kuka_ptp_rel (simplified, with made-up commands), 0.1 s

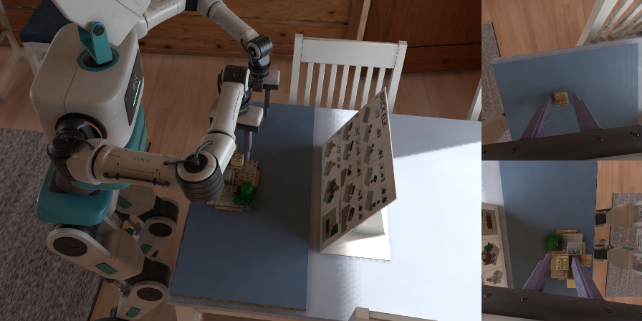R joints 99 21 -88 103 -81 93 7, 406 -41 195, 1 0 -100, -97 26 -1, 45. L joints 87 56 -99 100 -94 79 -50, 464 294 53, 0 0 -100, 100 -9 0, 45. Torso joints 301. Base. Camera 438 -1028 1224, -1 68 -73, 100 3 1

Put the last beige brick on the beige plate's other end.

R: PTP_REL {A1 0.22, A2 1.64, A3 -0.06, A4 1.03, A5 0.35, A6 0.21, A7 3.40}
